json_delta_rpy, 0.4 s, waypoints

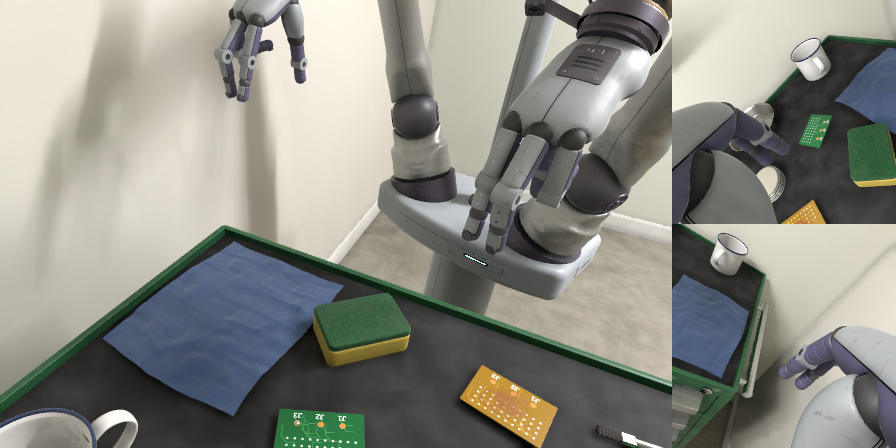R 505 -141 1155, 0 0 -100, 100 7 0, 105, tips 17 -9 136, 28 111 138, 5 113 138, -11 31 89. L 530 259 1145, 0 0 -100, -100 -6 0, 105, tips 17 9 136, 28 -111 138, 5 -113 138, -11 -31 88. Camera 912 392 1354, -61 -57 -55, -71 70 7

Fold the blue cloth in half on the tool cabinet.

{"right": {"position": {"x": 51.7, "y": 28.9, "z": -36.1}, "rotation": {"roll": 0.8, "pitch": -0.7, "yaw": 6.8}, "grip": 0.65, "thumb": {"thumb_x": 0.1, "thumb_y": 19.8, "thumb_z": 0.5}, "index": {"index_x": -1.8, "index_y": -18.8, "index_z": 0.1}, "middle": {"middle_x": 0.0, "middle_y": -20.6, "middle_z": 0.0}, "ring": {"ring_x": -0.2, "ring_y": 0.3, "ring_z": 0.4}}, "left": {"position": {"x": 29.0, "y": -55.4, "z": -31.5}, "rotation": {"roll": 0.1, "pitch": 0.0, "yaw": 0.0}, "grip": 0.65, "thumb": {"thumb_x": 0.1, "thumb_y": -19.4, "thumb_z": 0.5}, "index": {"index_x": -1.8, "index_y": 18.7, "index_z": 0.1}, "middle": {"middle_x": 0.0, "middle_y": 20.6, "middle_z": 0.0}, "ring": {"ring_x": -0.1, "ring_y": 0.4, "ring_z": -0.3}}}
